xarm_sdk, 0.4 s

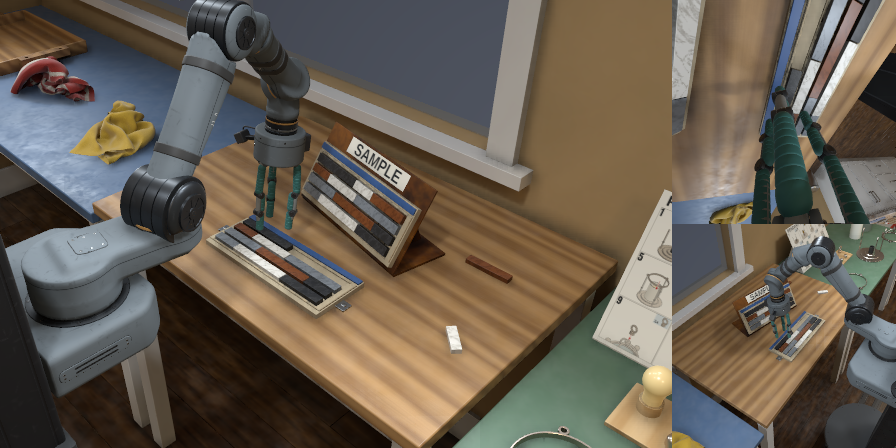R 517 80 58, -15 1 -99, -51 -86 7, 53. Base. Camera -255 -853 875, 59 57 -57, 70 -71 1
arm.set_servo_cartesian([517.5, 79.7, 57.6, 175.8, 7.6, -31.0])
arm.set_gripper_position(354)
base.move(0.0, 0.0, 0.0)

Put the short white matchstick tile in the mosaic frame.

arm.set_servo_cartesian([523.0, 3.3, 61.1, 176.3, 6.7, -38.0])
